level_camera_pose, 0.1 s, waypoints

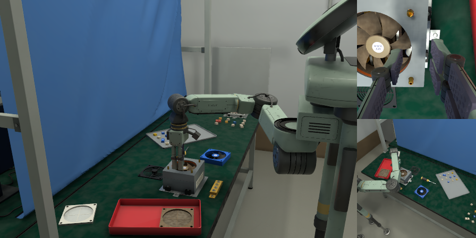R -6 583 1204, 0 100 0, -34 0 -94, 35. Base. Camera 712, -1 31 95, 100 2 0
R498646551500600500466500406035 B500500500

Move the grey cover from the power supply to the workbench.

R498652551500600500465500406035 B501500500
